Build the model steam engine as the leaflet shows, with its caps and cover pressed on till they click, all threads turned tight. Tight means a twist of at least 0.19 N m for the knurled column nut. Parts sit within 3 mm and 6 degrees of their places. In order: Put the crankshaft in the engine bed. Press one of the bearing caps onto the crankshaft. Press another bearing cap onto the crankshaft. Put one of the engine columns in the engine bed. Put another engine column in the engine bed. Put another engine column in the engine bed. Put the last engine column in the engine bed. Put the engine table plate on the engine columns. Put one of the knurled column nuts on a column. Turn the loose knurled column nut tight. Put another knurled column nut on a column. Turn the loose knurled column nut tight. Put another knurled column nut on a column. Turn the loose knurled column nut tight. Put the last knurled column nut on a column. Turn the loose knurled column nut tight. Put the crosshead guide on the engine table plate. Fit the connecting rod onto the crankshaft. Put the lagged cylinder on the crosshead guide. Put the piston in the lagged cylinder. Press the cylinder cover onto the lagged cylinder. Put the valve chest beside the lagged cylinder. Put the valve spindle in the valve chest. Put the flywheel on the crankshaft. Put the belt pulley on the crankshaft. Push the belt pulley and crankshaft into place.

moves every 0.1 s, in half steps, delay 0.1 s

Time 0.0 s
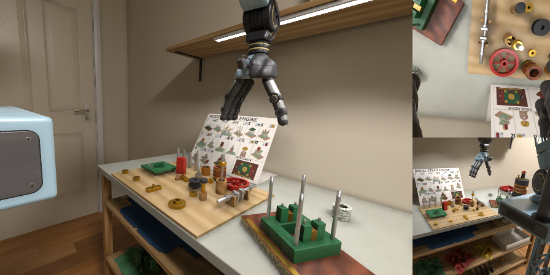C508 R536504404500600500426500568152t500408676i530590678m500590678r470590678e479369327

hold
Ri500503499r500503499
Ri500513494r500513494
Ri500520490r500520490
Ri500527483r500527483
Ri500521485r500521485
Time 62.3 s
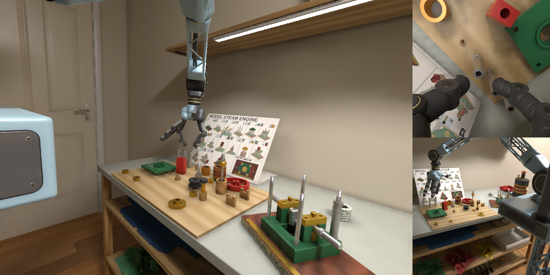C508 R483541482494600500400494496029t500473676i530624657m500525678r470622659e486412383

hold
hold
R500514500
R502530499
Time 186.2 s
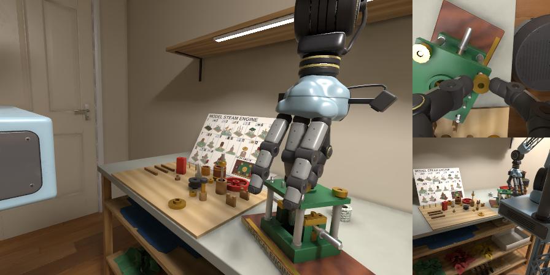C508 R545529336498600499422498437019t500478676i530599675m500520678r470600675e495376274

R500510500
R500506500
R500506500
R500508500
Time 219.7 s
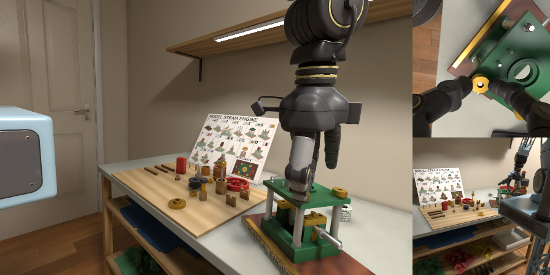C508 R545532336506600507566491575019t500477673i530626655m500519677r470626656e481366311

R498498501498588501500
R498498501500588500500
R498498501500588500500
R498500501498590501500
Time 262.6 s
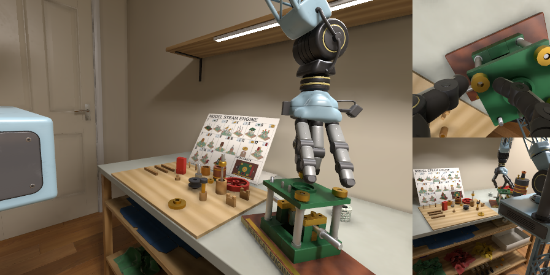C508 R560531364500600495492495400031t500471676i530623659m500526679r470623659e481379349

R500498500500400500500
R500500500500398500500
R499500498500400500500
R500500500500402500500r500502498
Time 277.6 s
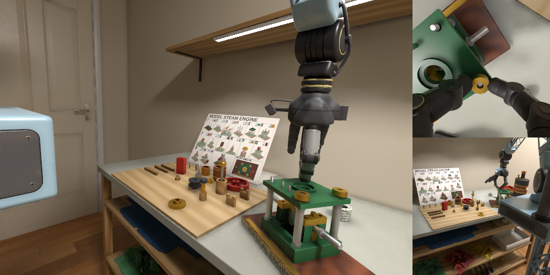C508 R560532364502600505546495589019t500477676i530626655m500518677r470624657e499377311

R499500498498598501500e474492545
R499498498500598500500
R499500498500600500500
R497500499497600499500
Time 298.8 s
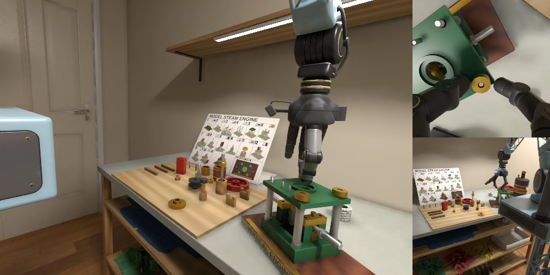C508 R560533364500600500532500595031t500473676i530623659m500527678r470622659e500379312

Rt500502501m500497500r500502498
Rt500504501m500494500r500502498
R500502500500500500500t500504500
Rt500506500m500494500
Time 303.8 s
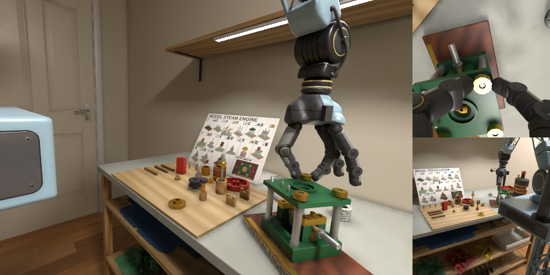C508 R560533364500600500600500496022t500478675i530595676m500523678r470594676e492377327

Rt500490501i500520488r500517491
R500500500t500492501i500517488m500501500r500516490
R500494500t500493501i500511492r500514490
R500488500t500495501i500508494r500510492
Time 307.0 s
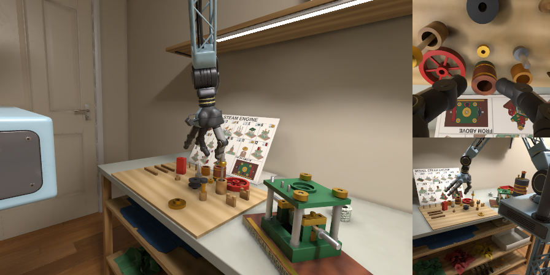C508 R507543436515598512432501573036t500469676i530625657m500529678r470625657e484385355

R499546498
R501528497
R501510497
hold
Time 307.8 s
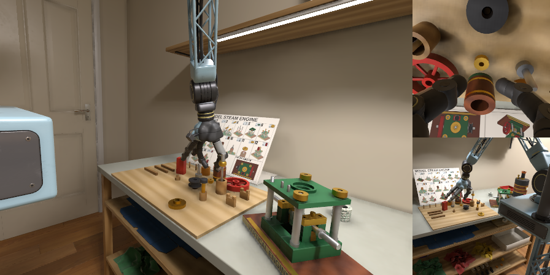C508 R507553436515598515427501568036t500469676i530625657m500529678r470625657e486390361

R502546499
R500538500
R499530498
R500514500
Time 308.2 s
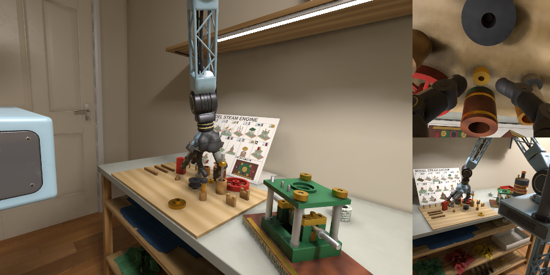C508 R507563436514598514427501568036t500469676i530625657m500529678r470625657e486395367

R500504500
hold
hold
R499504498t500504500m500497500
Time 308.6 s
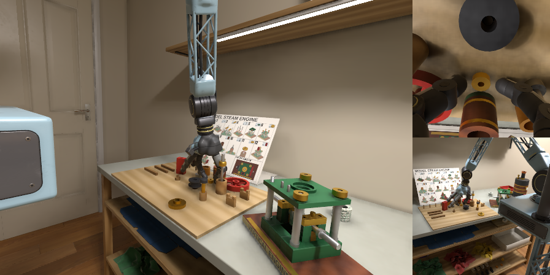C508 R507565436515598515427501568036t500469676i530625657m500529678r470625657e486396369

R499506498t500505500m500496500
R500506500t500505500m500496500
Rt500505500m500496500
Rt500505500m500496501
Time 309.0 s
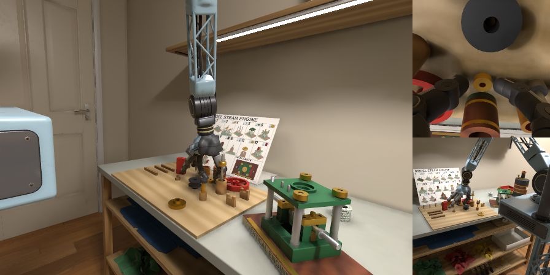C508 R507565435515598514427501568030t500472676i530625657m500525678r470625657e485396370

Rt500506500m500496501
Rt500506500m500495500
Rt500506500m500495500
Rt500506500m500494500
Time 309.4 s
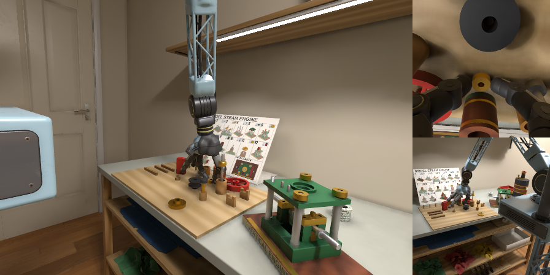C508 R507565436515598514427501568022t500476676i530625657m500521678r470625657e485396370

Rt500503499m500496499r500499501
R498504501t500506497i500495504m500491496r500495505
R500498500t500510496i500493506m500486494r500493506
R500488500t500511496i500493506m500486494r500493506
R500480500t500509497i500492506m500488496r500492506
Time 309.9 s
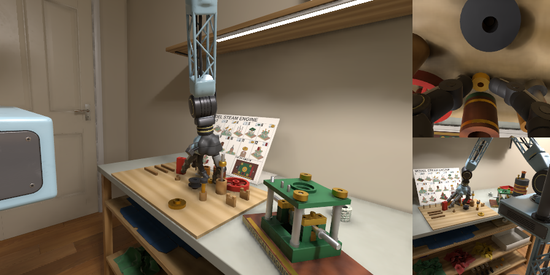C508 R507565436515598514427501568019t500477676i530621660m500519678r470621660e485396369

R499476498t500506498i500492506m500493498r500492506
R500478500t500505498i500492506m500494498r500492506
R498486501i500492505r500492505
Rr500495503
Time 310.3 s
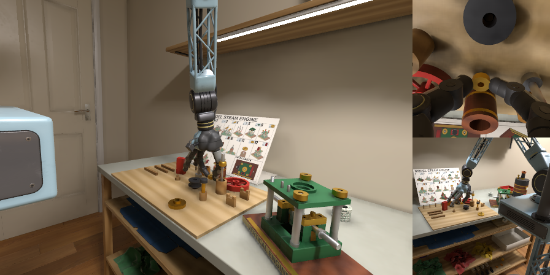C508 R507560436515598515427501568019t500477676i530612667m500520678r470612667e485393366

hold
Rt500505499i500496502r500497501
R502496499500498500500
R501476502500490500500r500497502
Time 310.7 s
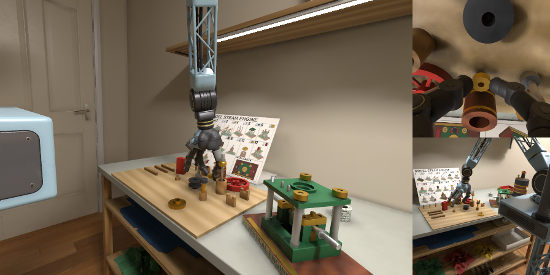C508 R507560436515598515427501568020t500477676i530604672m500520678r470605671e486393366

R501452502500482500500
R504424499500476500500m500492497r500498501
R509404490500476500500t500506498i500497501m500491497r500497501e527460410
R518392472500486500500t500507497i500495502m500489496r500496502
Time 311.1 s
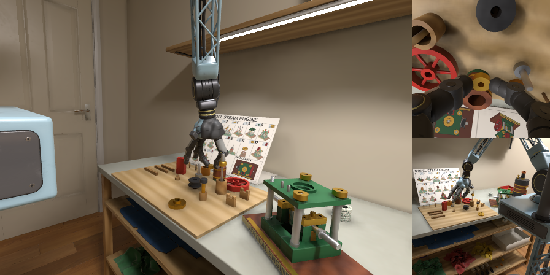C508 R507548436513598517418501557019t500477676i530603672m500520678r470602673e488389357

R528392452501500502500t500508497i500495503m500488496r500495502
R535408432501520502500t500509497i500496502m500486495r500495502
R543426412499536503500t500510497i500497502m500485495r500496502
R546442403498550501500i500497501
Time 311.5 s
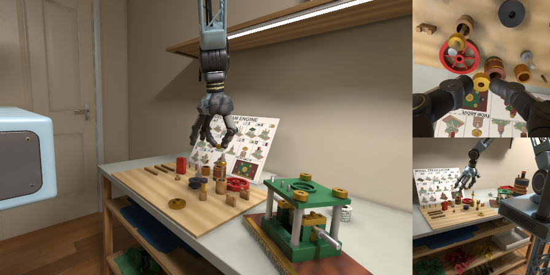C508 R514527424514598517421501562019t500478676i530597675m500520678r470596675e487377337

R548454396498558501500
R548466392498562501500
R551474386500564500500
R548482385500562500500
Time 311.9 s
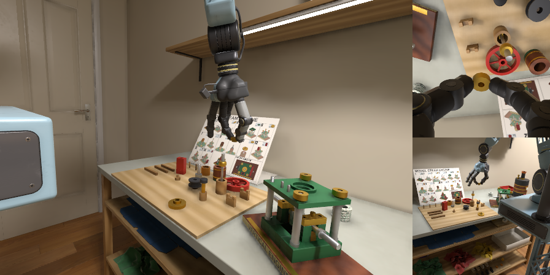C508 R524518402519598509454500589018t500478676i530594676m500520678r470595676e477367325

R544488385498560501500
R541496383498558501500
R538506385498556501500
R532516393497552499500
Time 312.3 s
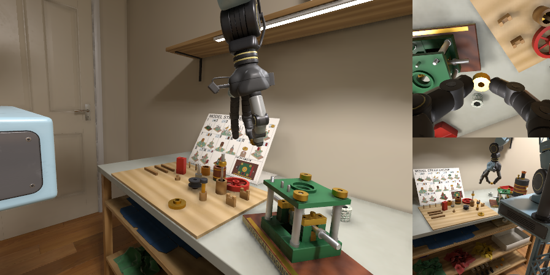C508 R533516376520598501496500600018t500478676i530594676m500520678r470595676e469362317

R527526410497544499500e512502492
R518532438498532501500
R511536464498522501500
R504538486
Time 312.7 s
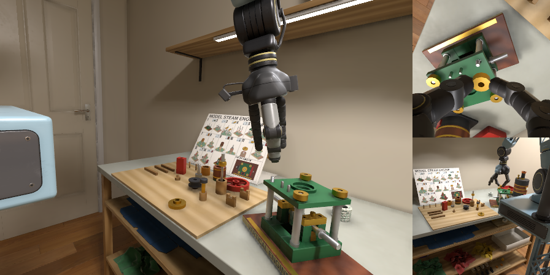C508 R538521359519598495526500597018t500478676i530594676m500520678r470595676e471362315

R499536498499504498500
R500524500t500508497m500487495r500499500
R500508500t500505498m500492497
Rt500504499i500503499m500493498r500502499
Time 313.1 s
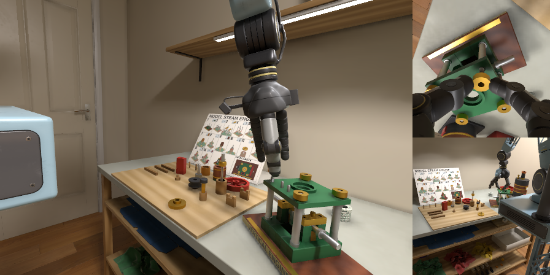C508 R539528358520598493529501596019t500478676i530594676m500520678r470594676e475365319

Ri500505498r500505498
Ri500506498r500506497
R501506502t500505498i500504498r500505498
R499512503498500501500
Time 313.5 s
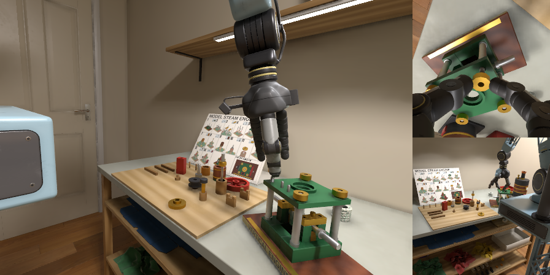C508 R539528358520598493529501596020t500477676i530600674m500520678r470599674e475365319

R501512502i500502499r500502499
R501506502
R499504498
R499506498
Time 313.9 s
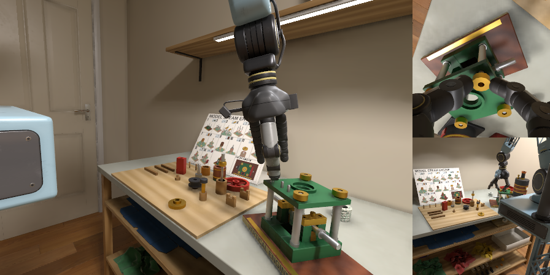C508 R539530359519598493529501596020t500478676i530603673m500520678r470602673e477366321

R500508500
R500508500
hold
Rm500492497
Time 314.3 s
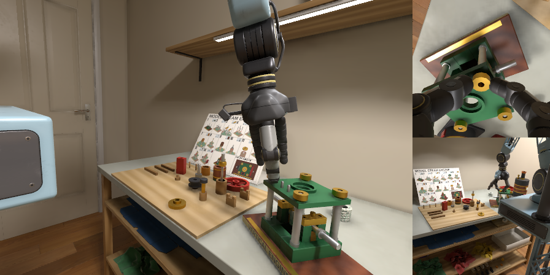C508 R538531359520598493529501596019t500478676i530603673m500520678r470602673e478366321

Rt500506498i500498501m500490497r500498501
Rt500507498i500497501m500489496r500496502
Rt500499500i500506497m500497500r500506496
Ri500507496m500494498r500507496
Ri500506496
Ri500506496r500506496
Rt500502500i500506496r500506496
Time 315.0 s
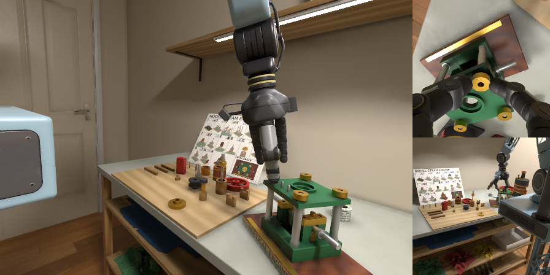C508 R539531359520598493529501596021t500476676i530607670m500520678r470606670e478366321

Rt500503499i500506496m500494498r500506496
Rt500504499i500506496r500506496
Rt500505499i500506496r500506496
hold
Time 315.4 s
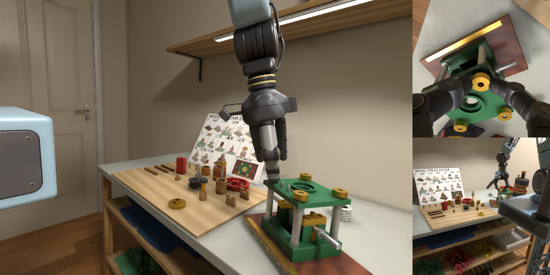C508 R539531359520598493529501596020t500477676i530617663m500520678r470615664e478366322

hold
R501502497506500511500e519504476
R503502497512500523500e536510453
R505504496516498528500t500500499i500502498r500506495e543514449
R504502499515508524500
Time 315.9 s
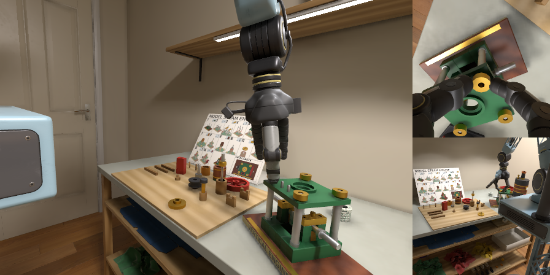C508 R539531358512599496529500596020t500478676i530619662m500521678r470617663e481367317

R501502502509534514500r500506495
R500502500504562505500i500502498
R498500501502584499500r500502498
R498500501500596500500t500503500i500502498r500502498
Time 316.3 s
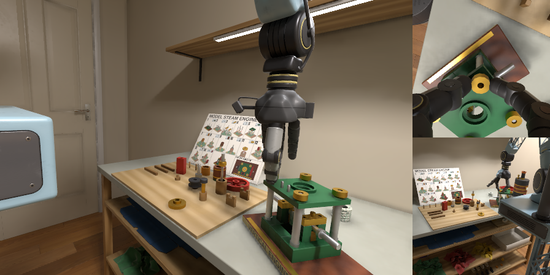C508 R539532358501600503551497586020t500476676i530617664m500520678r470624657e485369314

R498500501500598500500
R500500500500598500500
R500500500500598500500
R500500500500600500500
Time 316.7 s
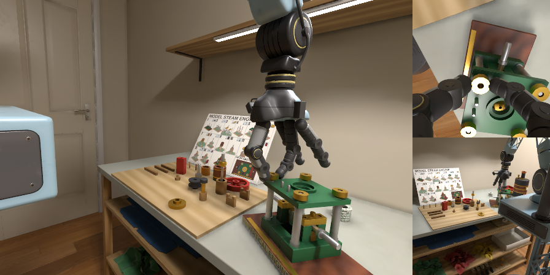C508 R539532358503600501595497531020t500476676i530614666m500520678r470625656e480368322

R500500500498600501500
R498500501498598501500
R498500501499598498500
R500500500499598498500
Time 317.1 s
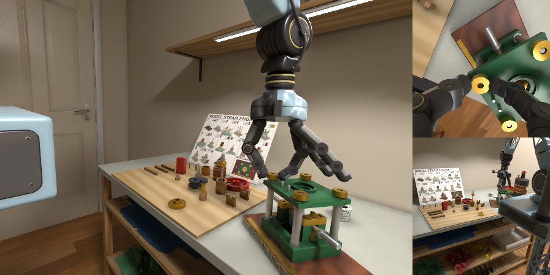C508 R539532358502600499591497458020t500476676i530614666m500520678r470626656e476368332

R500500500500598500500
R500500500498600501500
R500500500498602501500
R499500503500602500500
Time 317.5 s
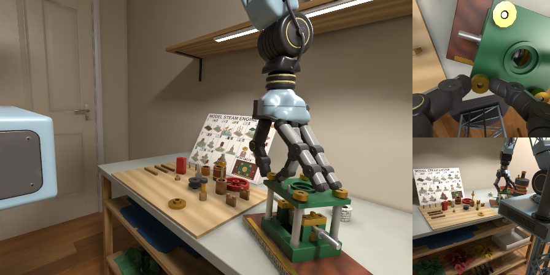C508 R539532358501600497538497408020t500476676i530614666m500519678r470626656e471370341

R500500500500604500500
R500500500500604500500
R500500500498604501500
R500500500498604501500
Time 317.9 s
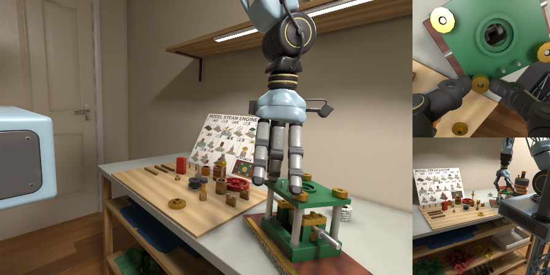C508 R539532358499600497463497407020t500476676i530614666m500520678r470626656e468372350

R500500500499604498500
R500500500499594498500e486514533
R500500500500576500500
R500500500500544500500
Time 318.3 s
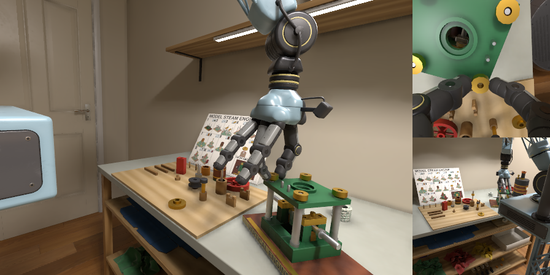C508 R539532358497600498409497458020t500476676i530614666m500520678r470626656e464375358

R500500500500516500500
hold
hold
R500498500t500501500i500502498m500495499
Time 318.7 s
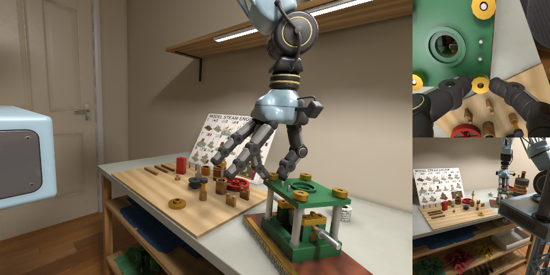C508 R539532358497600499403497477020t500476676i530614666m500520678r470626656e463376360

R500496500499498503500i500501499m500498500
R500490500498490507500t500499500i500501499m500501500
R502486499497476510500
R503488501498454507500
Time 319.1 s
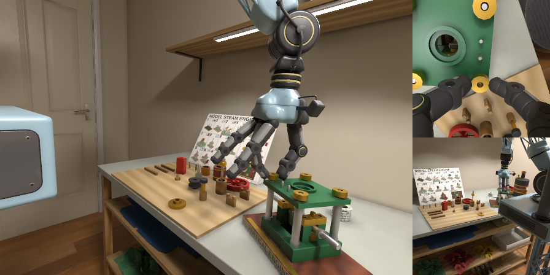C508 R539531358495600498404495474022t500475677i530610669m500520678r470626656e464377360

R500496500499432503500t500498500i500506496m500503500
R500500500500412500500t500496499m500505500r500500501
R498500501500398500500m500505500
R500498500500392500500i500506496r500499501
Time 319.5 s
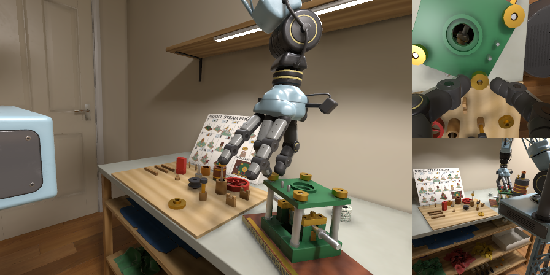C508 R539529358494600494426491433026t500474676i530612667m500523678r470626656e465375357

R498498501500392500500t500499500i500505496
R498500501500392500500i500506495
R500500500500394500500i500508493
R500500500500398500500
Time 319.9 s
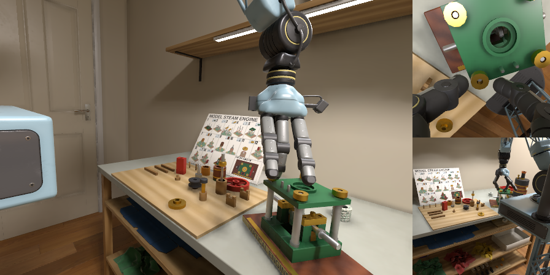C508 R539529358500600491498491400031t500471676i530618663m500526678r470625657e467371349

R499498498502400499500e512482449
R497500499502402499500
R499498498500404500500
R498500501500404500500
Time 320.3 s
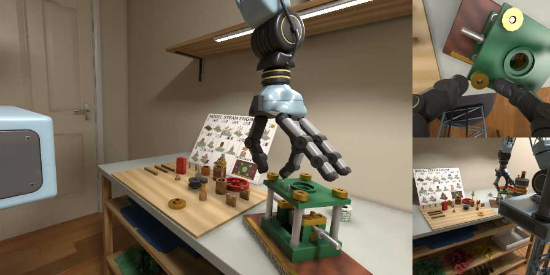C508 R539529358506600494567491426031t500471676i530624657m500526678r470625657e469368339

R500500500500406500500
R501500497500408500500
R499500498501410502500
R500500500501412502500
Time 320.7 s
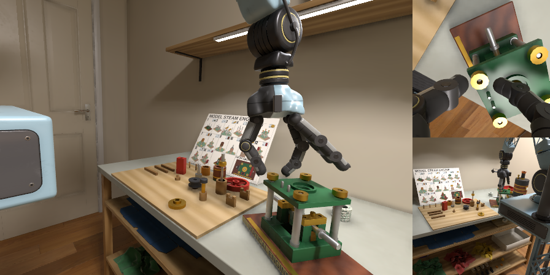C508 R539529358509600498599491488032t500471676i530624657m500526678r470625657e472366330

R501500497502412499500
R500500500502416499500e527502444
R499500498501424502500
R502506499501452502500
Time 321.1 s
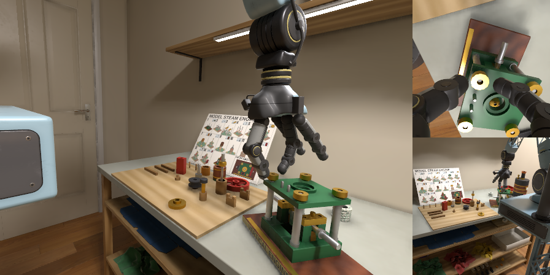C508 R539530358508600504586491551032t500471676i530624657m500526678r470625657e477366319

R500512500500482500500
R498510501500498500500
R500504500
hold
